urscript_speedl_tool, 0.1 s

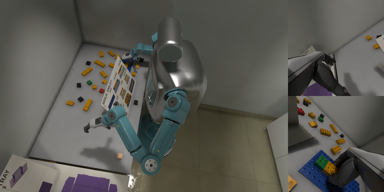R -27 1206 1111, 0 100 0, -99 0 15, 25, tips 15 23 124, 20 63 125, 4 64 125. L -148 990 418, 1 100 0, 99 -1 12, 96, tips 15 12 123, 21 -106 124, 4 -106 125. Base. Camera 1232, 9 83 55, 99 -11 0

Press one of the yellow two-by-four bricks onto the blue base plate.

speedl(in_tool([-0.001, 0.004, -0.026, 0.00, 0.00, 0.00]), a=5) # right
rq_move(225) # right
set_thumb([-0.001, -0.046, 0.020]) # right
set_index([0.002, 0.031, 0.015]) # right
set_middle([0.000, 0.016, 0.010]) # right
speedl(in_tool([0.000, 0.000, 0.000, 0.00, 0.00, 0.00]), a=5) # left
rq_move(0) # left
set_thumb([0.000, 0.000, 0.000]) # left
set_index([0.000, 0.000, 0.000]) # left
set_middle([0.000, 0.000, 0.000]) # left
set_base([0.000, 0.000, 0.00])
